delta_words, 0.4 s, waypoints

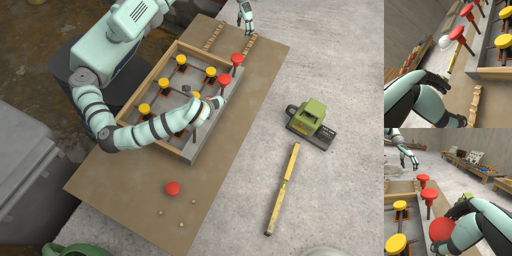R 67 830 551, -18 83 53, 96 2 29, 46, tips 12 10 105, 18 68 106, 3 69 106. L 225 855 947, 0 100 0, -45 0 89, 54, tips 13 -6 104, 17 -73 105, 4 -73 105. Base. Camera 1217, 0 88 47, 100 0 0

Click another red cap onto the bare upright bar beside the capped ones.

R up 3 open 8t500494500i500507500m500507500 L right 0 open 1t500500500i500500500m500500500 B500500500
